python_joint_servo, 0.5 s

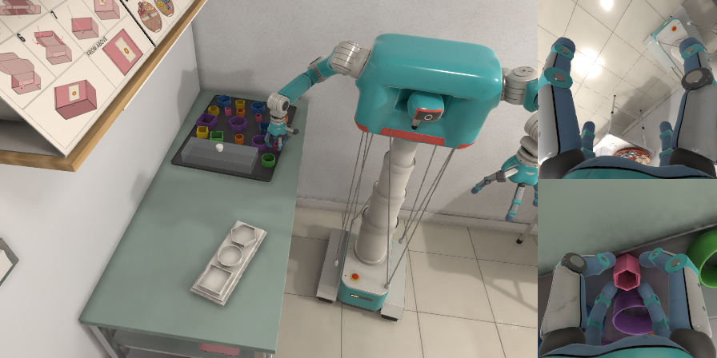R joints -53 26 31 127 46 -88 41, 41 -517 882, 0 0 -100, 50 -87 0, 39, tips 0 -26 123, 26 0 123, 0 26 123, -26 0 123. L joints 87 54 -60 93 -81 104 -31, 474 213 1223, 0 0 -100, 0 -100 0, 126, tips 0 73 123, 73 0 123, 0 -73 123, -73 0 123. Torso joints 580. Base. Camera 1297 -180 1929, -69 -20 -69, -29 96 1
right.servo_j([-0.917, 0.457, 0.540, 2.223, 0.806, -1.528, 0.709])
right.gripper.move(0.039)
right.move_thumb(0.000, -0.026, 0.123)
right.move_index(0.026, 0.000, 0.123)
right.move_middle(0.000, 0.026, 0.123)
right.move_ring(-0.026, 0.000, 0.123)
left.servo_j([1.516, 0.947, -1.046, 1.631, -1.416, 1.810, -0.539])
left.gripper.move(0.126)
left.move_thumb(0.000, 0.073, 0.123)
left.move_index(0.073, 0.000, 0.123)
left.move_middle(0.000, -0.073, 0.123)
left.move_ring(-0.073, 0.000, 0.123)
torso.move(0.580)
base.move(0.000, 0.000, 0.000)

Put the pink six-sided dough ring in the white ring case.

right.servo_j([-0.919, 0.459, 0.539, 2.222, 0.808, -1.525, 0.701])
right.gripper.move(0.023)
right.move_thumb(0.000, -0.019, 0.122)
right.move_index(0.017, 0.000, 0.122)
right.move_middle(0.000, 0.017, 0.122)
right.move_ring(-0.017, 0.000, 0.122)
